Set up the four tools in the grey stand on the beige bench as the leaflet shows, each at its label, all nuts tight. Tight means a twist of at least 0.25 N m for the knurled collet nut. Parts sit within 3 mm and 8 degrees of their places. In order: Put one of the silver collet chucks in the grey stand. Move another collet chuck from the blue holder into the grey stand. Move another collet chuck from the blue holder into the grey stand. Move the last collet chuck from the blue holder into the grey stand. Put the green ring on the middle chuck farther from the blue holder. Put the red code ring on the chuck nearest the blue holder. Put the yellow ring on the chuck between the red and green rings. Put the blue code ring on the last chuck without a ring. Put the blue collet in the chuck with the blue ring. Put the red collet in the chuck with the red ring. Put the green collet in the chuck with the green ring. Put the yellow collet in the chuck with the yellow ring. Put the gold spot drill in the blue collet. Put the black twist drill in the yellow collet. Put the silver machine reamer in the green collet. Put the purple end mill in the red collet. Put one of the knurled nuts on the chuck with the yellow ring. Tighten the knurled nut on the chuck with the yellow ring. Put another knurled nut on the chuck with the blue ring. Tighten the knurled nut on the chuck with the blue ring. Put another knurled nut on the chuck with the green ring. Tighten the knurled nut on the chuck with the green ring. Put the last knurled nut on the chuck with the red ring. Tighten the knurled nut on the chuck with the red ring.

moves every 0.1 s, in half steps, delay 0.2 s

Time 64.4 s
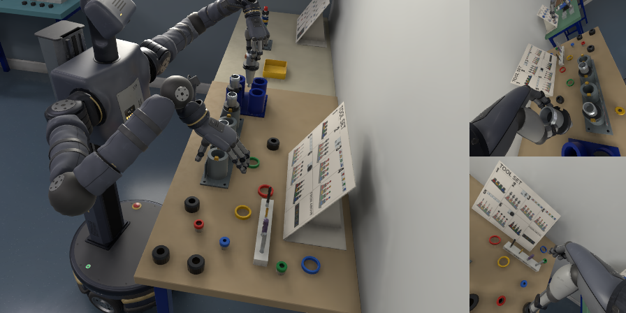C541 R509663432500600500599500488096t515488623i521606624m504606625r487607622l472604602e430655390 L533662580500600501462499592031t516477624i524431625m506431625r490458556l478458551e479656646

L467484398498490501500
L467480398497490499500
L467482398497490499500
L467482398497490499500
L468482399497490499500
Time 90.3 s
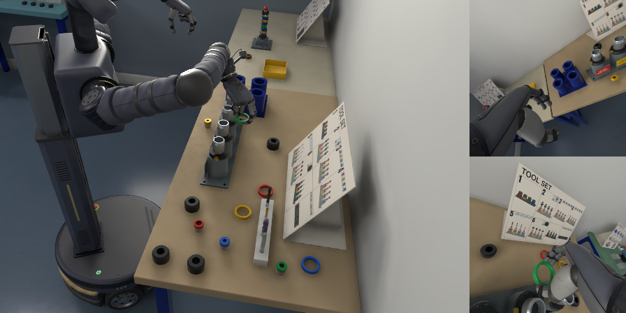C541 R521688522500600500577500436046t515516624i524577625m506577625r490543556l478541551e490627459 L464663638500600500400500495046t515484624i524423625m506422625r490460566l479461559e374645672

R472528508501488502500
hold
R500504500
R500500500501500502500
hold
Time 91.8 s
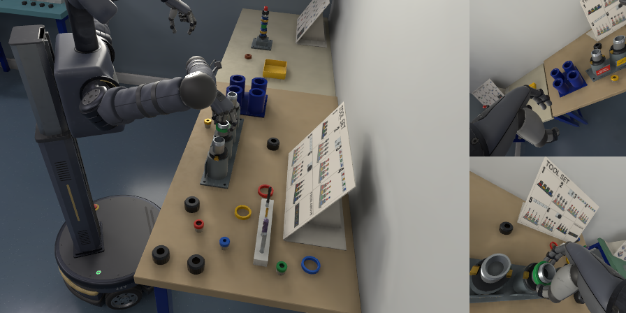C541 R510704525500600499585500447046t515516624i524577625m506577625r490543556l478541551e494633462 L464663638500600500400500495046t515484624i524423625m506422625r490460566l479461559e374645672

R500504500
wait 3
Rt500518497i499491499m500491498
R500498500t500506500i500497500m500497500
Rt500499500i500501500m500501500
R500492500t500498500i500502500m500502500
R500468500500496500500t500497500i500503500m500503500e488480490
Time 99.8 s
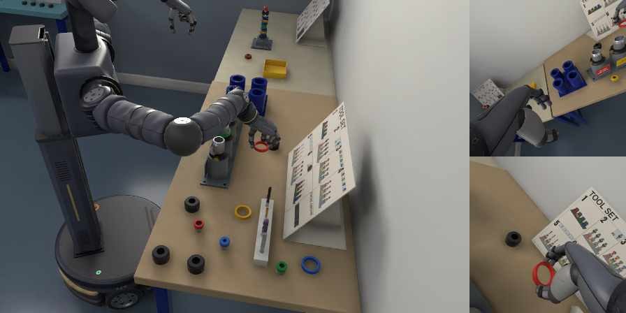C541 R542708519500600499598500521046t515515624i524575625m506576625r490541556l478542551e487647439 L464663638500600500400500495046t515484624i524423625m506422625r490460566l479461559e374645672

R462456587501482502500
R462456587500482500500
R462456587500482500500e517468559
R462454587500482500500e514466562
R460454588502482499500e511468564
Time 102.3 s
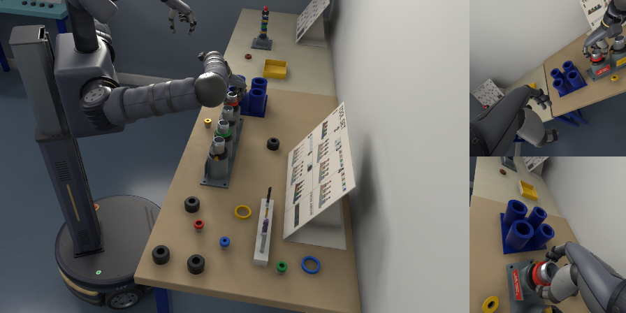C541 R519706574500600500579500561046t515515624i524575625m506576625r490543556l478542551e500641479 L464663638500600500400500495046t515484624i524423625m506422625r490460566l479461559e374645672

R500500500
hold
hold
hold
R500498500t501512499i499494499m500494499
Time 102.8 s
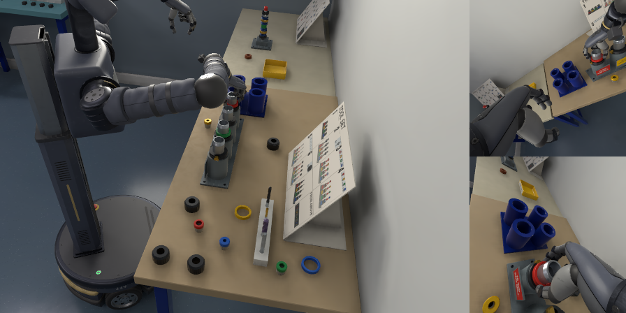C541 R518707574500600500579500561046t515515624i524575625m506576625r490543556l478542551e500641479 L464663638500600500400500495046t515484624i524423625m506422625r490460566l479461559e374645672

Rt500499500i500499500m500499500
R500496500t500498500i500502500m500501500
R500492500t500498500i500503500m500503500
R500470500500498500500t500498500i500504500m500504500
R501444497500496500500t500494500i500508500m500508500r500499502l500499501
R500430487500496500500t500496500r500497503l501497503
R500432470500496500500r500498506l501498505e484468465
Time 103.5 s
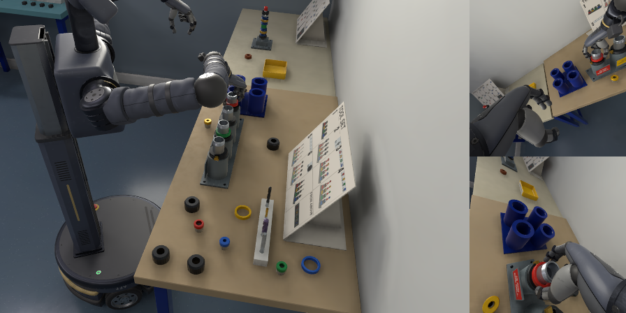C541 R519702574500600500579500562053t515511625i524579626m506580626r490543556l478542551e499638478 L464663638500600500400500495046t515484624i524423625m506422625r490460566l479461559e374645672

R505456441500494500500r500499504e483482437
R508486412500492500500l500500502e482504408
R509500396500492500500r500500502l500500503e476518397
R510502393498494501500e469522397
R509502396499494503500r500500502l500500503e464528399
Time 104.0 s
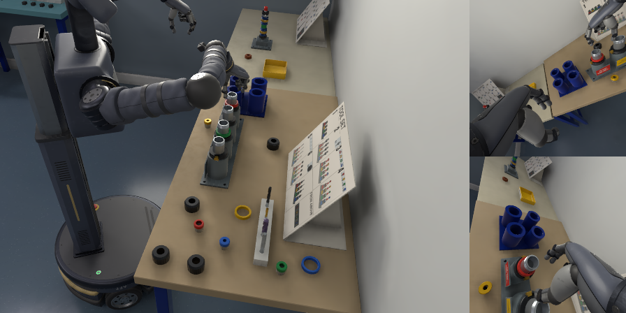C541 R520691559501600500575499566063t515507625i524585626m506586626r490541561l479539556e494636458 L464663638500600500400500495046t515484624i524423625m506422625r490460566l479461559e374645672

R508502399501492502500r500500502e456530403
R510502398500494500500r500500502e451530410
R509502396498494501500r500500502e446530418
R509504396498494501500
R510504398500494500500
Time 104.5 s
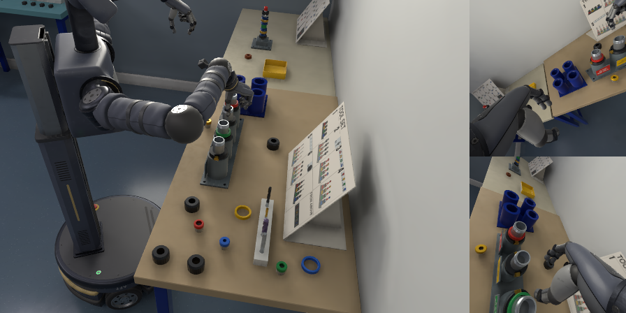C541 R522691527500600500570500571063t515507625i524585626m506586626r490540565l478539559e481644433 L464663638500600500400500495046t515484624i524423625m506422625r490460566l479461559e374645672

R510502398500492500500
R509502396498492501500
R509502396498494501500
R510502398498494501500
R510502398500494500500
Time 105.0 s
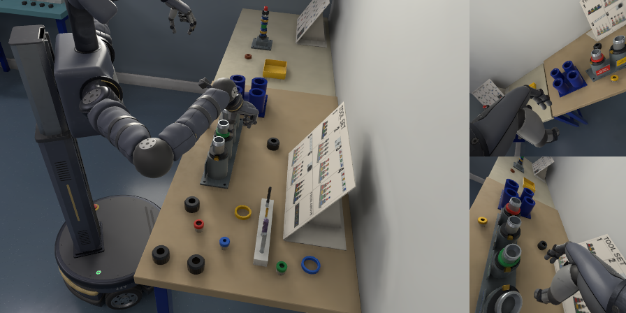C541 R525692502500600500566500575063t515507625i524585626m506586626r490540566l478539559e464656416 L464663638500600500400500495046t515484624i524423625m506422625r490460566l479461559e374645672

R510504398500492500500
R508514399498490501500
R509524401498490501500
R508538410498492501500
R508552424500494500500
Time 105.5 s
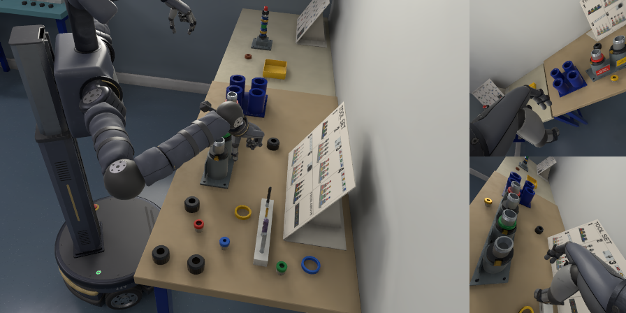C541 R527694473500600500560500580063t515507625i524585626m506586626r490540566l478539559e450664408 L464663638500600500400500495046t515484624i524423625m506422625r490460566l479461559e374645672

R505568441500494500500
R505576457499494498500
R503584471497496499500
R502586483498496501500e497510499 Le500498500
R500578491500496500500
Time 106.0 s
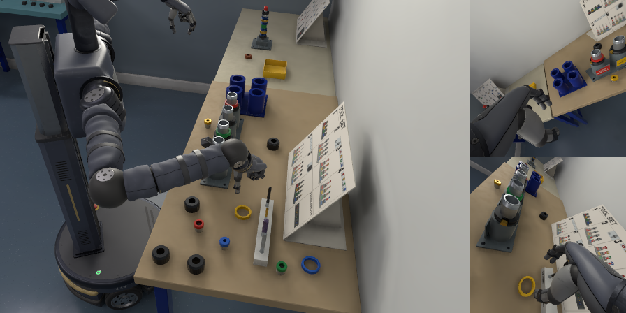C541 R529714456500600500555500583063t515507625i524585626m506586626r490540566l478539559e444666406 L464663638500600500400500495046t515484624i524423625m506422625r490460566l479461559e374645672

R501560497
R497536499
R498510501
hold
R500500500
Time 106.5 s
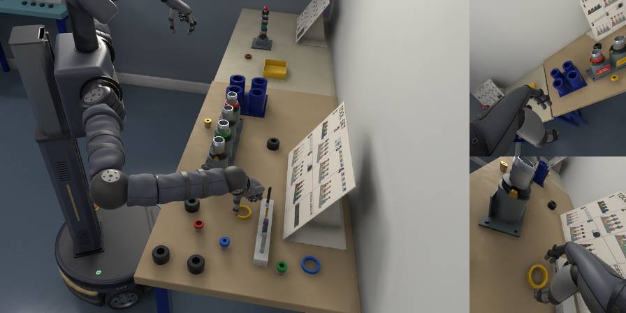C541 R529727454500600500554500584063t515507625i524585626m506586626r490540566l478539559e445667407 L464663637500600500400500495046t515484624i524423625m506422625r490460566l479461559e374645672

R500502500
R500516500500498500500
R502528499
R502534499
R502532499
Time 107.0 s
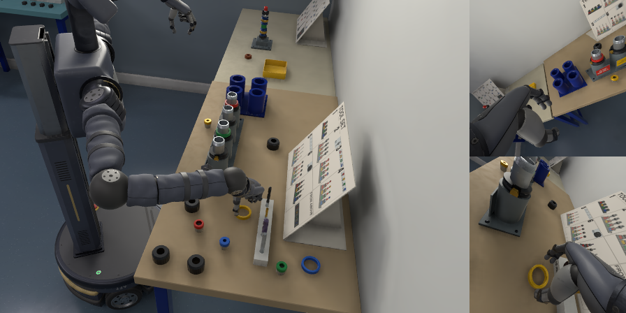C541 R529730454500600500553500585063t515507625i524585626m506586626r490540566l478539559e446667407 L464663638500600500400500495046t515484624i524423625m506422625r490460566l479461559e374645672

R500520500
R500506500
hold
hold
Rt500504500i499495500m500495500
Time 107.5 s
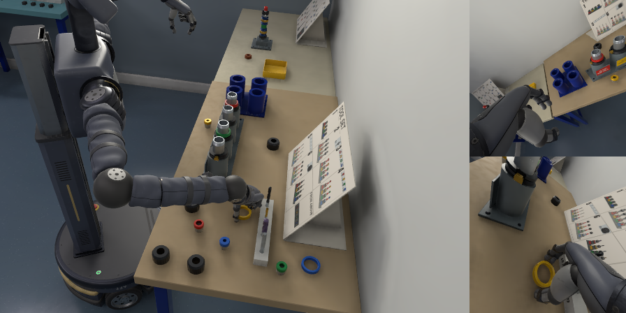C541 R529735454500600500553500585063t515507625i524585626m506586626r490540566l478539559e447667407 L464663638500600500400500495046t515484624i524423625m506422625r490460566l479461559e374645672

hold
Rt500504500i500495500m500495500
Rt500504500i500495500m500494500
Rt500504500i500495500m500494500
Rt500504500i500495500m500494500
Rt500499500i500495500m500499500
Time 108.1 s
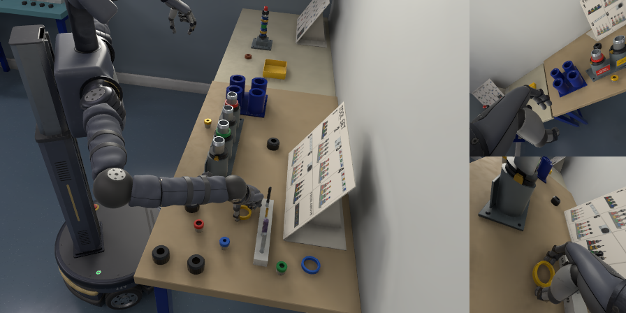C541 R529735454500600500553500585051t515512625i524578626m506578626r490540566l478539559e447667407 L464663638500600500400500495046t515484624i524423625m506422625r490460566l479461559e374645672

Rt500505500i500498500m500497499
Rt501515498i499495499m500494498r500500498l501500498
Rt501525496i499491498m500490497r500500497
R500498500t501525496i499490498m500489497l501501497
R500494500t501525495i499487497m500487496r500500497
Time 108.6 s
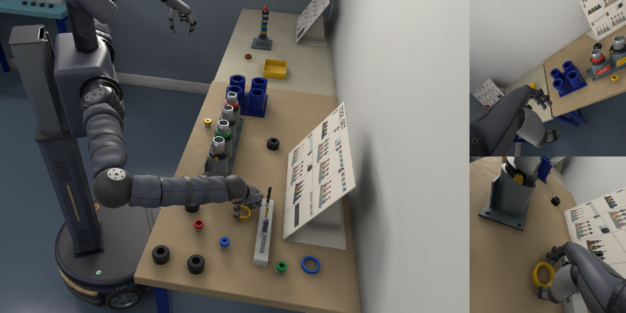C541 R529735454500600500553500585046t515514624i524575625m506576625r490540564l479539558e447667407 L464663638500600500400500495046t515484624i524423625m506422625r490460566l479461559e374645672

R500480500r500500497l500500498
R500462500500502500500i499488498l500500498
R499442503t502525495r500500497l500500498
R497426508500502500500
R497418515500502500500r499501497l500501498
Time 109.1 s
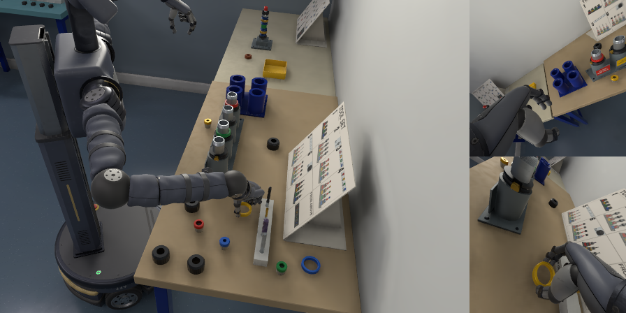C541 R529727454500600500554500584045t515514624i524575625m506575625r491540560l479540554e445667407 L464663638500600500400500495046t515484624i524423625m506422625r490460566l479461559e374645672

R497418524500502500500
R495424534500504500500
R494430546r500501499l500501498
R492436558500502500500
R489442574501504502500
